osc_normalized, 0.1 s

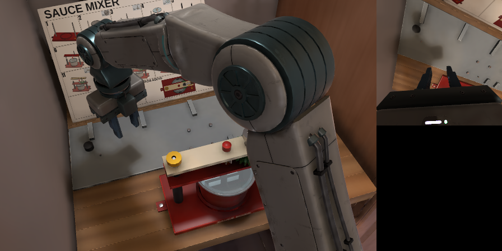R 569 137 1010, -1 -1 -100, 31 -95 0, 35. Camera 60 196 1599, 59 -24 -77, -42 -91 -4

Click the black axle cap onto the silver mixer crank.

[0.087, 0.107, -0.071, 0.001, -0.001, -0.132, 0.36]
